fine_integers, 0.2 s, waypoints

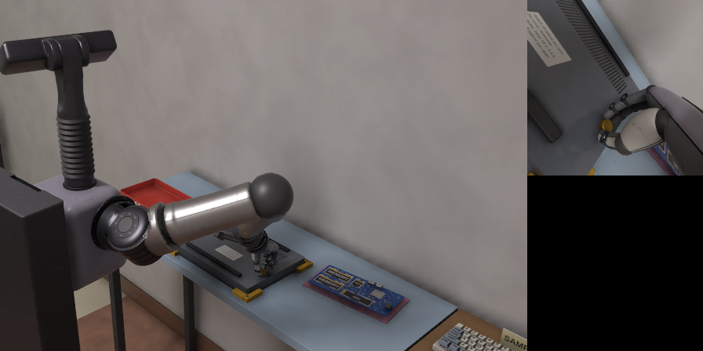R 461 -172 43, 0 0 -100, 100 5 0, 15, tips 12 25 104, 20 53 105, 5 53 106, -9 36 46. Base. Camera -658 -1068 991, 70 57 -43, 64 -77 3
46134,-17190,4349,-21589,-22748,18,1518,1199,2528,10414,2029,5308,10519,532,5303,10571,-903,3643,4650,0,0,0

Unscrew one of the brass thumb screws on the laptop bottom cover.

46224,-17144,4553,-27468,-15177,35,2435,1206,2155,10421,2031,5743,10518,530,5874,10575,-903,3493,5000,-5,-8,1
